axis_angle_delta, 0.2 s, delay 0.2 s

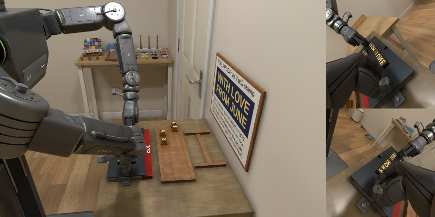R 402 -192 33, 0 2 -100, -16 99 2, 18, tips 12 23 104, 20 53 105, 4 54 105, -8 34 49, -18 33 44. L 404 47 35, 0 -5 -100, 8 100 -5, 18, tips 15 -22 105, 20 -52 104, 5 -52 105, -8 -33 49, -18 -33 44. Base. Camera 461 -766 555, 9 88 -47, 99 -11 0

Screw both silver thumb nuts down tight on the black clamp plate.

right position: 0.1 0.1 0.0; rotation: 0.02 0.00 -1.00 36.7; gripper: 0.3; thumb: 0.4 2.6 -0.9; index: -0.3 -1.2 -0.4; middle: 0.0 -1.1 -0.5; ring: -0.1 0.1 -0.1; little: 0.0 0.2 -0.1
left position: 0.1 0.2 0.0; rotation: 0.03 0.00 -1.00 36.1; gripper: 0.3; thumb: -0.1 -2.7 -1.0; index: -0.1 0.9 -0.3; middle: 0.0 1.0 -0.5; ring: 0.0 -0.1 -0.2; little: 0.0 -0.1 -0.2
base: 0.0 0.0 0.0
